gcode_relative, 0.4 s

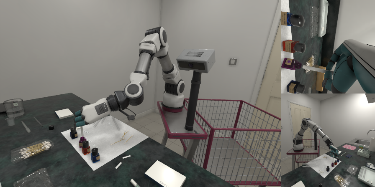R 766 437 107, 79 -35 -50, 44 89 7, 0, tips 17 36 106, 19 54 108, 6 43 69, -10 41 61. Camera 547 924 379, -2 -96 -29, -100 1 4

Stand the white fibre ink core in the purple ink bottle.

G91 G1 X0.1 Y0.1 Z-9.7 A-0.1 B-0.9 C0.0 S0.0
